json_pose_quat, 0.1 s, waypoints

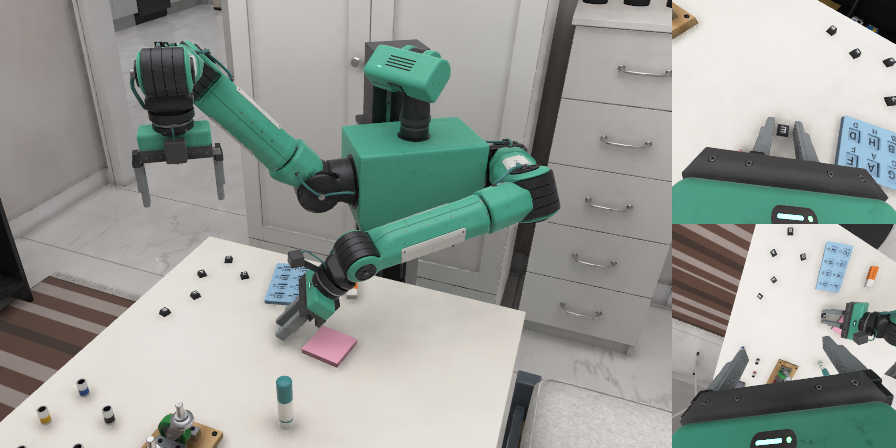R 432 -543 298, 0 0 -100, 0 100 0, 110. L 473 -394 19, -9 -66 -75, -99 15 0, 28. Camera 1344 -483 767, -84 18 -51, 21 98 0
{"right": {"position": [0.432, -0.543, 0.298], "rotation": [0.001, 0.000, -1.000, -0.001], "gripper": 0.110}, "left": {"position": [0.473, -0.394, 0.019], "rotation": [0.269, 0.611, -0.707, 0.234], "gripper": 0.028}}

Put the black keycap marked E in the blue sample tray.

{"right": {"position": [0.432, -0.543, 0.299], "rotation": [0.000, 0.000, -1.000, -0.001]}, "left": {"position": [0.473, -0.393, 0.020], "rotation": [0.270, 0.606, -0.710, 0.236], "gripper": 0.022}}
